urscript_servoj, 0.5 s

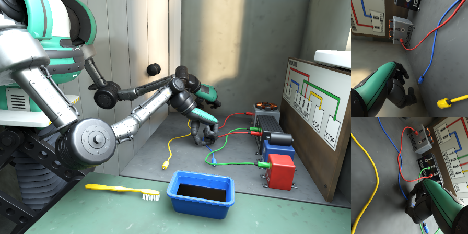R joints 34 11 -52 96 -8 -86 32, 504 -23 -1, 8 -33 -94, 98 22 1, 0, tips 17 40 107, 19 52 108, 6 43 67, -10 40 60, -21 40 54. L joints 21 13 -16 100 -20 -73 -10, 572 273 46, 15 64 -75, -97 23 0, 14, tips 17 -26 107, 17 -67 108, 6 -43 74, -10 -40 66, -22 -39 60. Torso joints 275. Base. Camera 326 -691 329, 10 94 -32, 99 -10 1
servoj([0.5913, 0.1883, -0.9108, 1.6804, -0.1360, -1.5039, 0.5605]) # right
rq_move(255) # right
set_thumb([0.017, 0.040, 0.107]) # right
set_index([0.019, 0.052, 0.108]) # right
set_middle([0.006, 0.043, 0.067]) # right
set_ring([-0.010, 0.040, 0.060]) # right
set_little([-0.021, 0.040, 0.054]) # right
servoj([0.3737, 0.2321, -0.2870, 1.7508, -0.3448, -1.2823, -0.1736]) # left
rq_move(217) # left
set_thumb([0.017, -0.026, 0.107]) # left
set_index([0.017, -0.067, 0.108]) # left
set_middle([0.006, -0.043, 0.074]) # left
set_ring([-0.010, -0.040, 0.066]) # left
set_little([-0.022, -0.039, 0.060]) # left
set_torso([0.275])
set_base([0.000, 0.000, 0.0000])

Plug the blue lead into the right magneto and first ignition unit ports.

servoj([0.5935, 0.1876, -0.9100, 1.7881, -0.1257, -1.6016, 0.5256]) # right
set_thumb([0.019, 0.052, 0.099]) # right
set_index([0.022, 0.040, 0.100]) # right
set_middle([0.006, 0.045, 0.063]) # right
set_ring([-0.010, 0.042, 0.056]) # right
set_little([-0.021, 0.041, 0.052]) # right
servoj([0.3732, 0.2323, -0.2868, 1.7517, -0.3446, -1.2823, -0.1736]) # left
rq_move(216) # left
set_middle([0.007, -0.043, 0.075]) # left
set_ring([-0.010, -0.041, 0.066]) # left
set_little([-0.021, -0.039, 0.059]) # left
set_base([0.000, 0.000, -0.0002])
